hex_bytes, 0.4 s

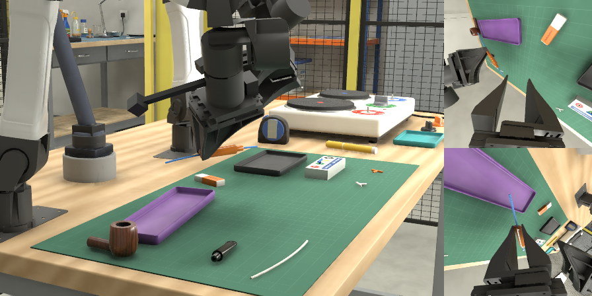R -27 221 1033, 7 85 52, -43 -44 79, 15. L 39 183 1203, -7 74 -67, 48 61 62, 39. Camera 322, 0 21 98, 100 -1 0

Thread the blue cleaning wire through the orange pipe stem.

95E7CC7A68F29733F7D438008008008008008007C7
